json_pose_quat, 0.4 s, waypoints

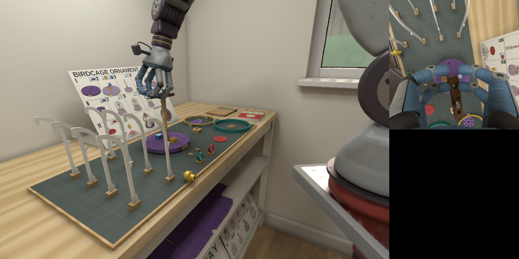R 744 -353 986, 27 12 -96, 69 -72 10, 12, tips 19 -14 131, 18 14 130, -18 15 131, -18 -15 130. Base. Camera 641 311 1105, -4 -94 -33, -100 5 -2
{"arm": {"position": [0.744, -0.353, 0.986], "rotation": [0.007, -0.914, -0.377, -0.148], "gripper": 0.012, "thumb": [0.019, -0.014, 0.131], "index": [0.018, 0.014, 0.130], "middle": [-0.018, 0.015, 0.131], "ring": [-0.018, -0.015, 0.130]}, "base": [0.000, 0.000, 0.000]}

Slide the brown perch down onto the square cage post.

{"arm": {"position": [0.747, -0.359, 0.985], "rotation": [-0.079, -0.921, -0.342, -0.171], "middle": [-0.018, -0.009, 0.115], "ring": [-0.018, 0.009, 0.113]}}
